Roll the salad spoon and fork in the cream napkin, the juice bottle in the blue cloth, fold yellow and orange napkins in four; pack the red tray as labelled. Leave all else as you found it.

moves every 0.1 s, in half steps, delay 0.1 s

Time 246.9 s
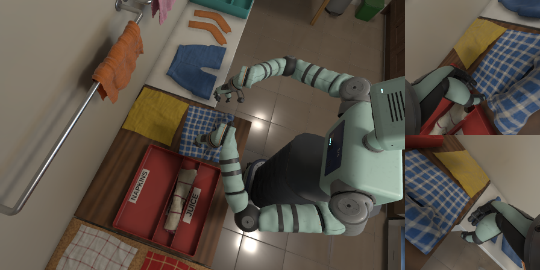C567 R540728391519598494407520530025t513520604i518558605m503558605e614702425 L519728334520598493593479470028t525475605i519432606m503436607e553697260

Lt520449463i503458479m500444480
R503496499 Lt499457466i502475482m500463479
Lt488472479i501490490
Lt491487489m500493493
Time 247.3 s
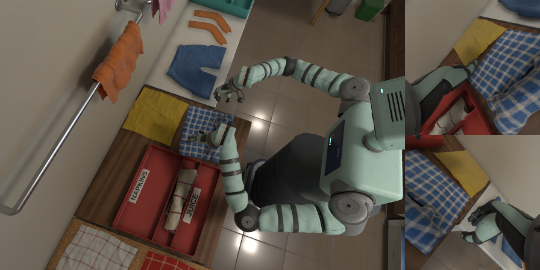C567 R540728391519598494407520530025t513520604i518558605m503558605e614702425 L519728334520598493593479470029t556421567i522382585m503375590e553697260

Lt494496498
R504496505501494503500 L513500499501500506500t496499501
R506496516501482506500 L534506503505500515500t498499501
R508496524501476510500 L549508506507500522500t499499500
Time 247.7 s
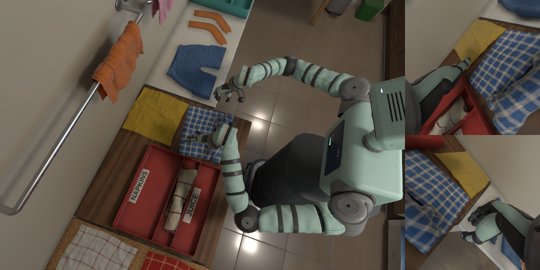C567 R540728392518598495405519526025t513520604i518558605m503558605e615702426 L521729334516598494594483470026t548413563i522380582m503371585e554698259

R508498527500474512500 L554510505506500523500
R508498524501472510500 L552512505506500523500t501500500
R506496523501474510500 L547514505507500522500
R506496523501474510500 L543514504507500522500
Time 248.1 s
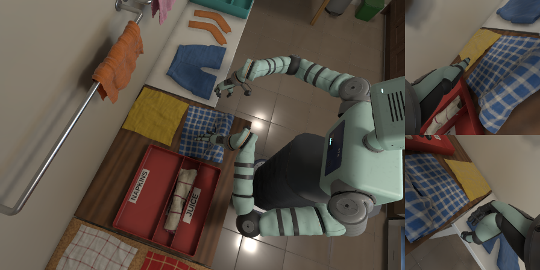C567 R541728398511599498401511506025t513520604i518558605m503558605e621705430 L531732336498600500595502469025t548413562i522380582m503371585e556703255

R506498523501474510500 L541514503507500522500
R506498520500474512500 L539514502507500522500t499500500
R507496519501474513500e522518503 L535516501507500522500
R505496518502472508500 L529516503507500519500t498499500
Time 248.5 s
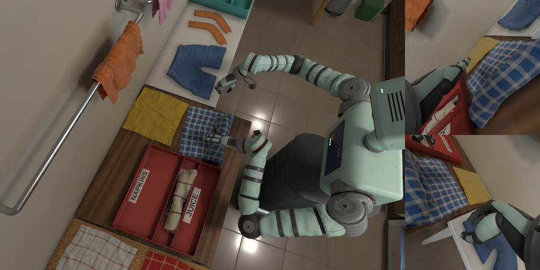C567 R542728403504600499401504489025t513520604i518558605m503558605e628708433 L538735337483598505594518470026t548413562i522380582m503371585e559710254

R503498517501472503500 L528516502505500515500t499499500
R502500518500472500500 L524518499504500512500
R503500517500470500500 L522518500502500511500t499500500
R502500516500472500500 L522518503503500509500
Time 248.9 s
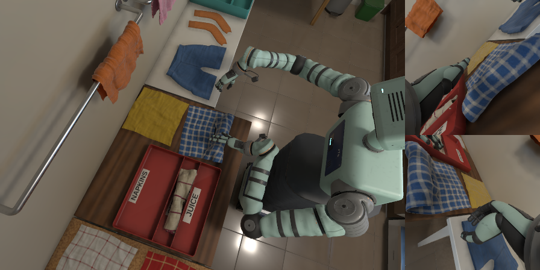C567 R542728408500600500406500465025t513520604i518558605m503558605e630709433 L545740337470595509590532471025t547413562i522380582m503371585e563716254

R502502516500472500500 L521518502503500509500t500500501
R503502514500470500500 L517520499503500509500t501500500
R503502514500472500500 L517522499503502509500
R501502513500472500500 L516522498503500509500t501500500
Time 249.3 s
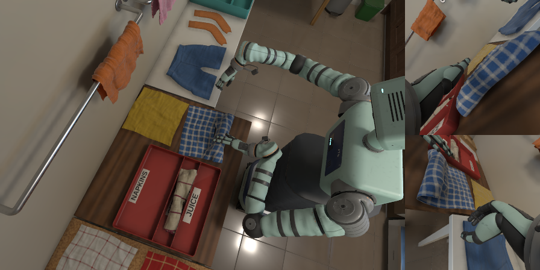C567 R543729412500600499417500445025t513520604i518558605m503558605e630708434 L548744338463592512588539472025t547413563i522380582m503371585e566720254

R501502510502472501500 L511522498502500511500t499500500
R502500508502478501500 L508514498503500509500
L506504499t498499500
Lt499500500
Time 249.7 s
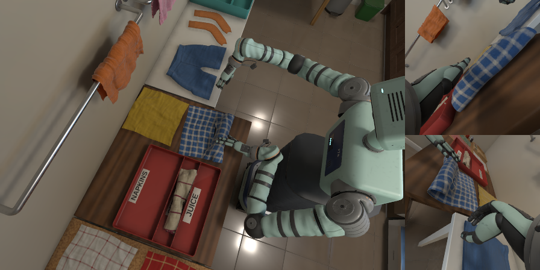C567 R542730414499600500428499431025t513520604i518558605m503558605e627707433 L550748338457589514585546472025t548413562i522380582m503371585e568723254

L501498498t501500500
R501498498500500500500 Lt501500500
hold
hold
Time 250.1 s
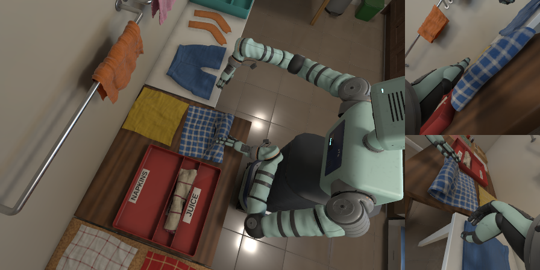C567 R542730414500600500428499430025t513520604i518558605m503558605e627707433 L550749338457589514585546473025t547413562i522380582m503371585e568723254

R502496497
hold
L501500498
L501502498
L501502498
L501504498
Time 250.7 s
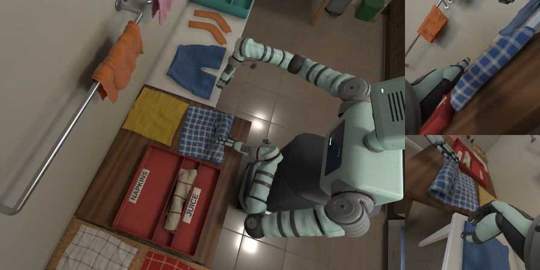C567 R542730414500600500428500431025t513520604i518558605m503558605e627707433 L550749338457589514585546473025t547413562i522380582m503371585e568723254

L501504498
L502502497
L502504497
L503504499e493494503
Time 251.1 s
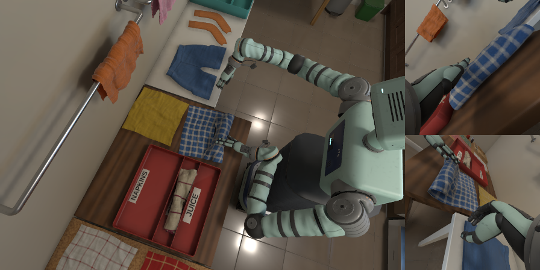C567 R542730414500600500428500431025t513520604i518558605m503558605e627707433 L550751338456589514585546473025t547413562i522380582m503371585e568723253

L503504499
L501502498
L501502498
L501504498
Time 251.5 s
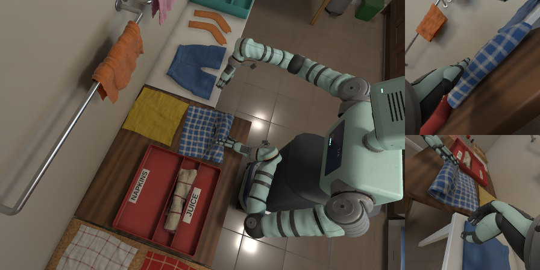C567 R542730414500600500428500431025t513520604i518558605m503558605e627707433 L550752338457589514585546473025t547413562i522380582m503371585e568723254

L501504498
L501502498
hold
hold
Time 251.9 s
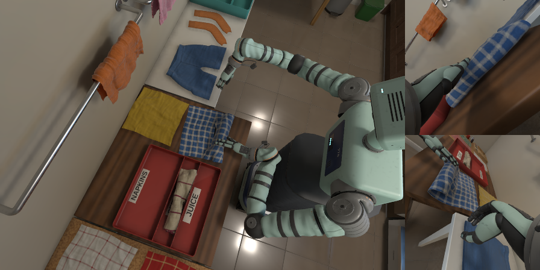C567 R542730414500600500428500431025t513520604i518558605m503558605e627707433 L550753338457589514585546473025t547413562i522380582m503371585e568723254

hold
L501498498
L501500498
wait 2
L501500498
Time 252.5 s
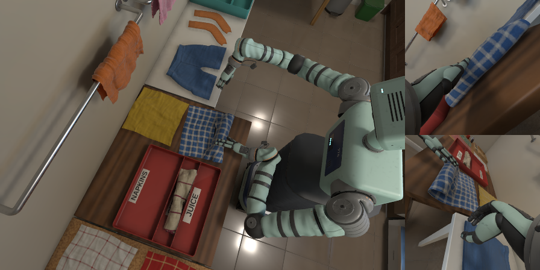C567 R542730414500600500428500431025t513520604i518558605m503558605e627707433 L550754338456589514585546473025t547413562i522380581m503371585e568723254

hold
L504500498
L504500498
L501500498
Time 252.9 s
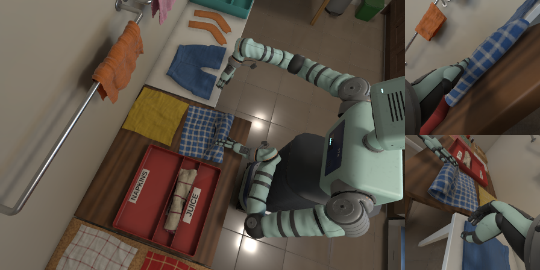C567 R542730414500600500428500431025t513520604i518558605m503558605e627707433 L550754338456589514585546473026t547413562i522379580m503371585e568723254

hold
hold
Li500502502
L493500500
L485500505i500503502
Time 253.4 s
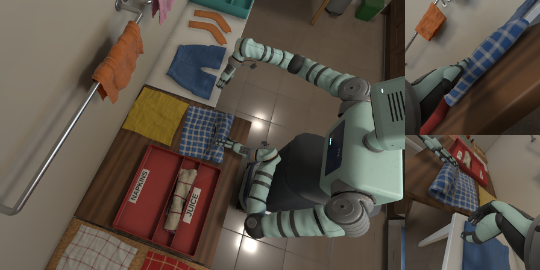C567 R542730414500600500428500431025t513520604i518558605m503558605e627707433 L550754338456589514585546473026t547413562i522378580m503371585e568724253

L482498505i500503503
L482498505
L483498503
L483498503i500501502
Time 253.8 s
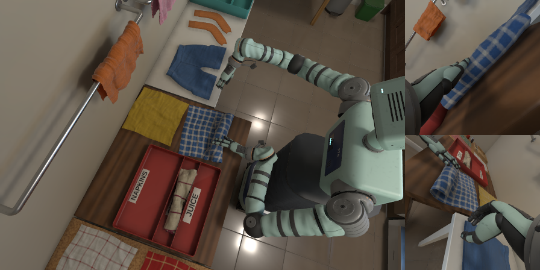C567 R542730414500600500428500431025t513520604i518558605m503558605e627707433 L546755340456589514585546473025t547413562i522380581m503371585e567722254

L482498505
L482500505t499500501i500500501
L483500503i500499499
L482500505
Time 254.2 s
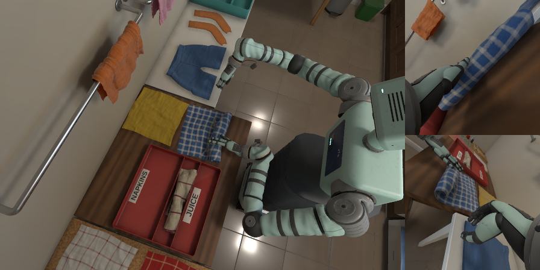C567 R543730414500600500428500431025t513520604i518558605m503558605e627707433 L542755341456589514585546473024t547412561i522381583m503371585e565720255

L481500504t501502502
L481500504t501502503
L481500504t500502503
L483502503t500502504
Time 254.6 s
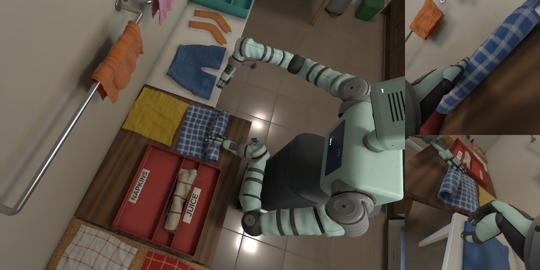C567 R543730414500600500428500431025t513520604i518558605m503558605e627707433 L538755342456589514584546473024t547412561i522380582m503371585e564718256

L483502503
L483500503
L489502502
L496502499t501503503
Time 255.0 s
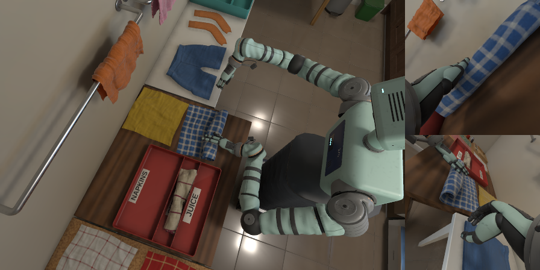C567 R543730414500600500428499431025t513520604i518558605m503558605e627707433 L534754344456589515584546473025t547412562i522380582m503371585e563717257

hold
R501496498 Lt500503503
Lt501502503
Lt500502503
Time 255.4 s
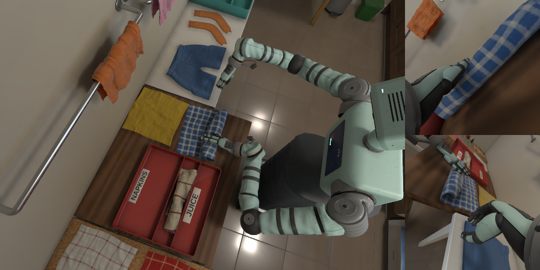C567 R543730414500600500428500431025t513520604i518558605m503558605e627707433 L534754344456589515585546473025t546413562i522380582m503371585e563716257

Lt501502503
hold
L496504499
L487502501t501501503
L483500503
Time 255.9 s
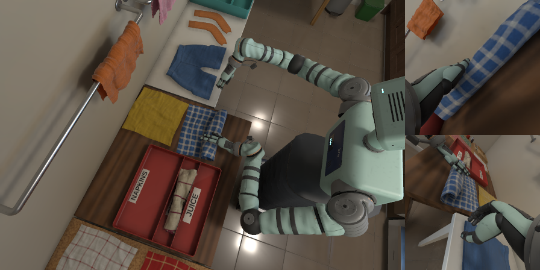C567 R543730414500600500428500431025t513520604i518558605m503558605e627707433 L533754344456589515585546473025t546413563i522380582m503371585e563716257

L483502503t501501502
L482502502
L482502502t500501502
L482502502
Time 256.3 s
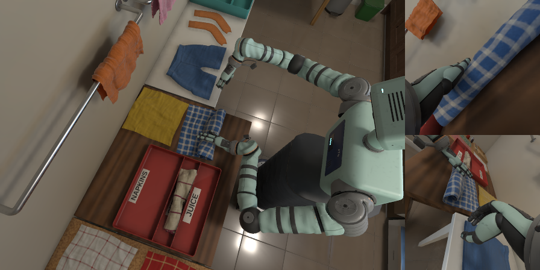C567 R543730414500600500428499431025t513520604i518558605m503558605e627707433 L529754345456589515585546473026t548413563i522380582m503371585e561715258

L483500503
L483502503
L482502505t499500501
L482500505t501501501
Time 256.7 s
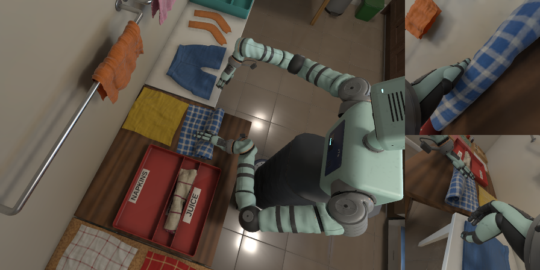C567 R543730414500600500428500431025t513520604i518558605m503558605e627707433 L525754347456589514585546473026t547413564i522380582m503371585e561713259

L483500503
L483500503
L483500503t501501500
L487502501t500500499
